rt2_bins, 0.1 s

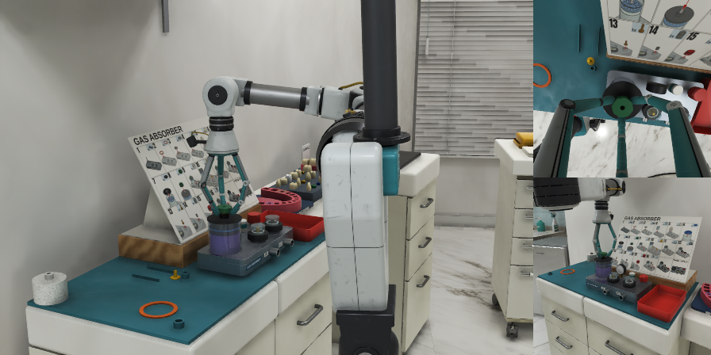R 391 -533 163, -1 1 -100, -61 -79 0, 32, tips 0 -22 199, 19 14 199, -19 10 199. Base. Camera -52 1100 665, 20 -95 -24, -98 -20 -1

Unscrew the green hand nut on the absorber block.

0 128 128 128 128 128 170 229 128 128 128 128 128 128 128 128 128 128 128 128
